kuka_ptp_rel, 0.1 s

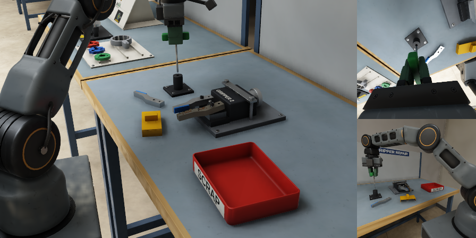R joints -45 40 56 -1 84 -119, 462 400 159, 1 0 -100, -28 -96 0, 15. Torso joints 421. Base. Camera 177 -724 509, 22 86 -46, 96 -26 -3

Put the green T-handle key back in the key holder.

PTP_REL {A1 -0.06, A2 -0.22, A3 0.70, A4 0.00, A5 -0.48, A6 0.07}
GRIP(0.0)
